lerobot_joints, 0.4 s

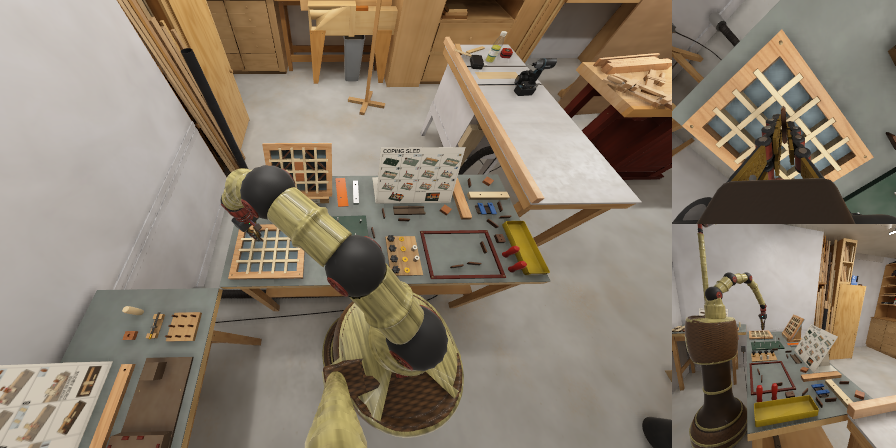R joints -38 52 18 70 0 40 -3, 585 437 951, 0 -1 -100, 66 -75 1, 7. Torso joints 413. Base. Camera 45 184 1887, 48 -11 -87, -22 -98 1
{"j1.pos": -38.3, "j2.pos": 51.9, "j3.pos": 17.6, "j4.pos": 70.2, "j5.pos": -0.5, "j6.pos": 40.1, "j7.pos": -2.7, "grip.pos": 5, "t1.pos": 412.9, "forward.pos": 0.0, "left.pos": 0.0, "turn_left.pos": 0.0}

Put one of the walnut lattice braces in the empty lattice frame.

{"j1.pos": -44.4, "j2.pos": 54.8, "j3.pos": 17.3, "j4.pos": 67.4, "j5.pos": 0.7, "j6.pos": 40.0, "j7.pos": 8.7, "grip.pos": 0, "t1.pos": 412.8, "forward.pos": -0.1, "left.pos": 0.0, "turn_left.pos": 0.0}
